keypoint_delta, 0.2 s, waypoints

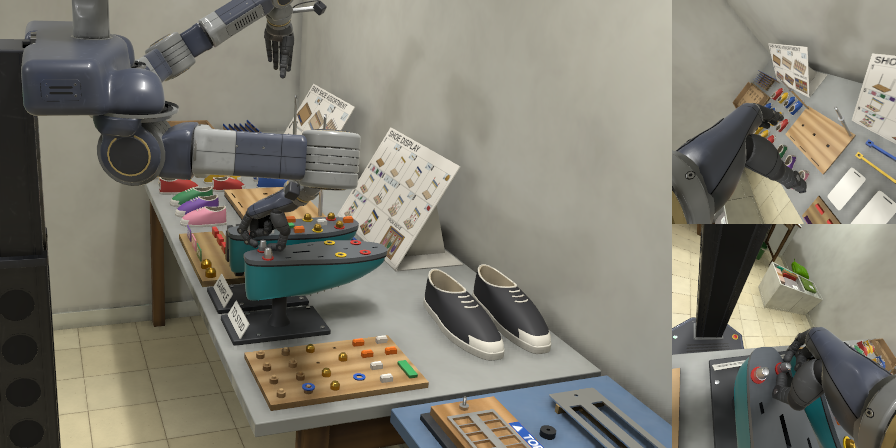R -116 599 1511, -5 100 2, -94 -6 34, 9, tips 17 29 107, 18 63 108, 6 44 63, -10 41 57, -22 41 52. L -115 324 2089, 0 100 0, -1 0 -100, 96, tips 15 12 123, 21 -106 124, 4 -106 125, -13 -107 122, -28 -104 102. Base. Camera 753, 2 33 94, 100 -6 0

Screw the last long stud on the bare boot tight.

R499500503505501506493501482t500500500i499502500m500500502r500500501l501500501 L500500501500500499501501499 B500500500
